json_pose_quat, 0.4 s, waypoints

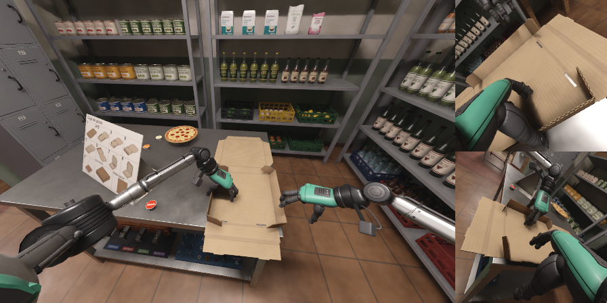R 414 -187 939, 5 21 -98, 39 89 21, 89, tips 15 -5 125, 24 99 126, 6 99 125, -9 40 66, -21 39 59. L 493 91 875, 0 17 -99, -2 99 17, 88, tips 15 6 125, 24 -98 126, 6 -95 125, -10 -41 60, -22 -40 54. Base. Head 7 35. Camera 102 11 1417, 79 10 -61, 12 -99 0
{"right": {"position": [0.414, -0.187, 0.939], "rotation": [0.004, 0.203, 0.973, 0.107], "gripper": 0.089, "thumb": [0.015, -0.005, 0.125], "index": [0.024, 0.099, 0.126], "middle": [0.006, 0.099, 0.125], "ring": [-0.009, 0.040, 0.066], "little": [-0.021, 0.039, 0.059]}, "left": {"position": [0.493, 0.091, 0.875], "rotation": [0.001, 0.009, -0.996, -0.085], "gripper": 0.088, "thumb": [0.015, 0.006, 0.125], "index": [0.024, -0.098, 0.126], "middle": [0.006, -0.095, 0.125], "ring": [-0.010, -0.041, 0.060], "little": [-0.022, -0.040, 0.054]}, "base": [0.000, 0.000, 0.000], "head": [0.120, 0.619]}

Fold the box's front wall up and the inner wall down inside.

{"right": {"position": [0.318, -0.209, 0.871], "rotation": [-0.003, 0.030, 0.953, 0.301], "gripper": 0.088, "index": [0.023, 0.099, 0.126], "ring": [-0.009, 0.040, 0.065]}, "left": {"position": [0.491, 0.092, 0.867], "rotation": [0.003, 0.008, -0.995, -0.098], "gripper": 0.070, "thumb": [0.015, -0.004, 0.126], "index": [0.023, -0.094, 0.126], "middle": [0.006, -0.093, 0.126], "ring": [-0.010, -0.042, 0.059], "little": [-0.021, -0.041, 0.053]}}
